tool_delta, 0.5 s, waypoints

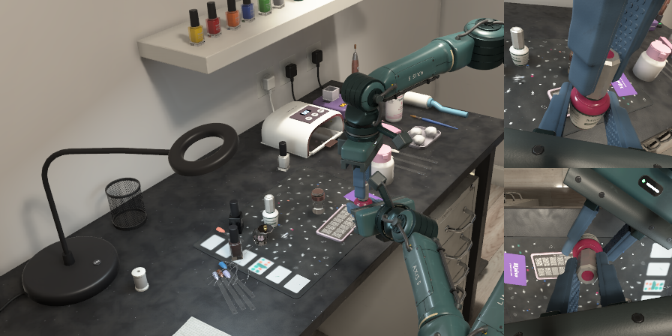R 165 663 1023, 1 100 1, -46 1 -89, 19. L 165 709 1029, -29 34 90, 95 -1 31, 34. Camera 824, -4 50 86, 100 8 0

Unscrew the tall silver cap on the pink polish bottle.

R500502499499499419515 L500500501500500500466
